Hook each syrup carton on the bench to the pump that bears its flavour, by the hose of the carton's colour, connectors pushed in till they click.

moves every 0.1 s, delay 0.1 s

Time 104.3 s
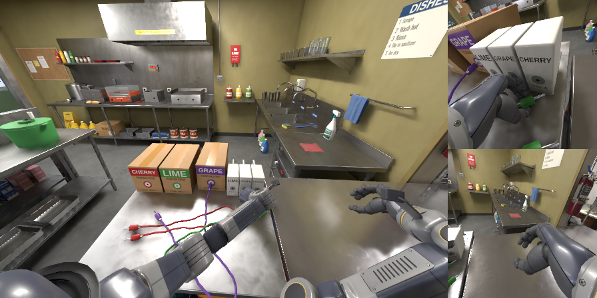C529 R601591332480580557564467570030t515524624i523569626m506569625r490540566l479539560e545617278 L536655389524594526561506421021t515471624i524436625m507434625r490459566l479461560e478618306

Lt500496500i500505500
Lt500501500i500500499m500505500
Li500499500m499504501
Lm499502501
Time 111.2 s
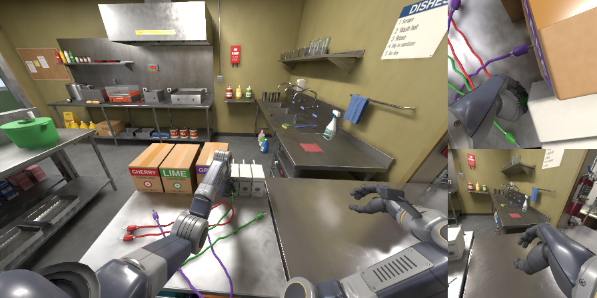C529 R601591333480580557564467570030t515524624i523569626m506569625r490540566l479539560e546616279 L511643395564574520572433517012t511464623i524438626m507437625r490457556l478458551e475607318

L504494508
L503493509
L503494509
L503495508
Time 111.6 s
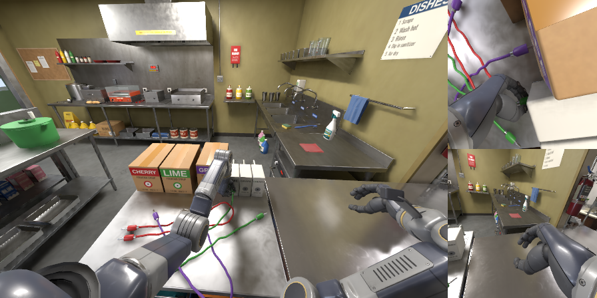C529 R601591333480580557564467570030t515524624i523569626m506569625r490540566l479539560e546616279 L510643395564575520572433518012t511464623i524438626m507437626r490457556l478458551e475606318

L501497503
L500499499
L500499499
hold
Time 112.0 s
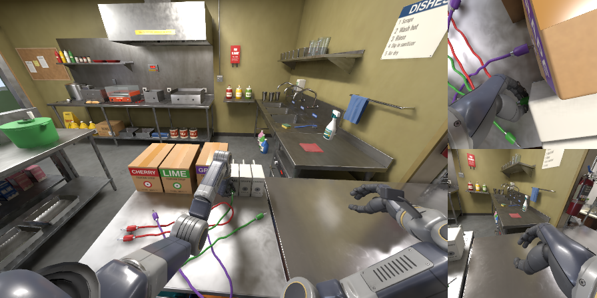C529 R601591332480580556564467570030t515524624i523569626m506569625r490540566l479539560e546616278 L510643394564574521572433516012t512465623i524438626m507438625r490457556l478458551e474608316

hold
Lt507464481i496521491m498519490
Lt502487496i499508498m499507498
L500499500t500501500i500499500m501499500
Lt500502500i500498500m501498500
